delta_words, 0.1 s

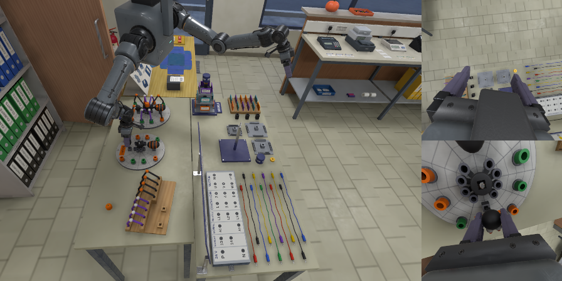R -416 1049 923, -7 98 -20, 10 -19 -98, 38. L 490 613 1147, 50 87 -6, -21 5 -98, 94. Base. Camera 1133, 6 73 68, 100 -8 0

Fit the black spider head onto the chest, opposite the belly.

R down 4 away 3 tipaway 0 close 38 L right 0 B500500500
